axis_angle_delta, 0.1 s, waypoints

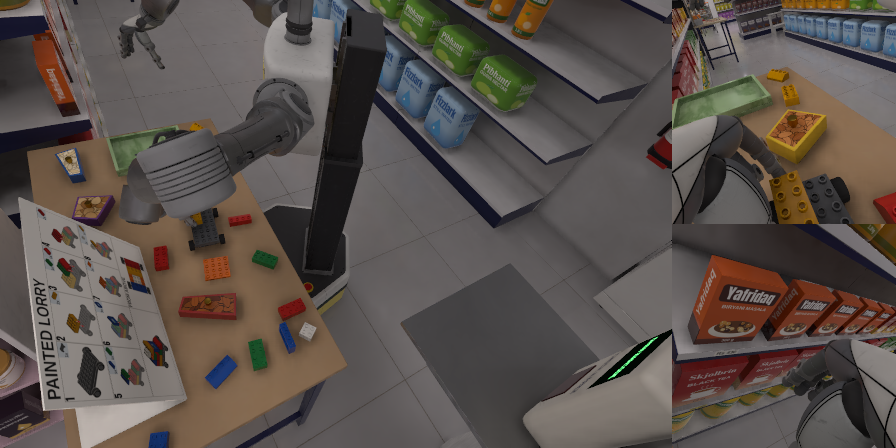R 528 -140 222, -1 0 -100, 93 -36 -1, 104, tips 9 -10 133, 25 112 135, 7 113 135, -11 113 131. L 290 301 53, -36 -16 -92, -42 91 0, 38, tips 13 -14 134, 18 -88 136, 7 -48 68, -11 -46 60. Base. Camera 9 938 867, -12 -62 -77, -99 -2 16

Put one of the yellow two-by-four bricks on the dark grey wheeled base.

right position: 0.0 0.0 0.0
left position: 0.0 0.1 0.2; rotation: -0.27 -0.83 -0.49 0.1; gripper: 3.9; thumb: 0.0 0.0 0.0; index: 0.0 -0.1 0.0; middle: 0.0 0.0 0.0; ring: 0.0 0.1 0.1
base: 0.0 0.0 0.0
